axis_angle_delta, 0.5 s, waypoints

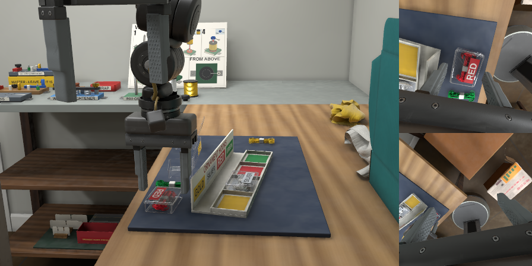R 628 -81 1068, 0 0 -100, 0 -100 0, 110. L 472 135 846, 0 0 -100, -89 -46 0, 64. Camera 987 -378 1138, -62 74 -27, 77 64 -2

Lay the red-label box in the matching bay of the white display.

right position: 0.0 0.0 0.0
left position: -0.1 0.0 -1.7; rotation: 0.04 0.19 0.98 0.5; gripper: 4.8
